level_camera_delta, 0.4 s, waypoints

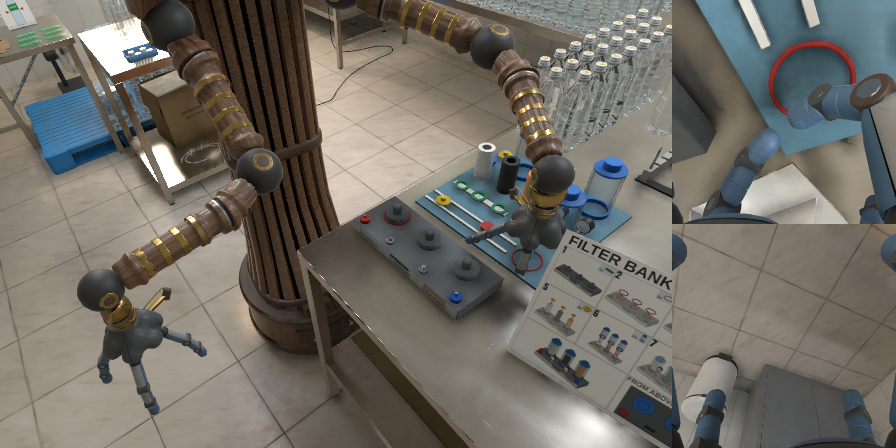R -505 931 532, 0 100 0, 27 0 -96, 195, tips 0 -110 179, 109 0 179, 0 109 179, -109 0 179. L 405 892 746, 0 100 0, 53 0 85, 16, tips 0 18 163, 145 0 158, 0 -18 163, -146 0 158. Base. Camera 924, -6 69 72, 100 8 0

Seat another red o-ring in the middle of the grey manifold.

R500500500m500500500 L499506499500500500501t500500500i501500499m500500500r500500500 B500500500
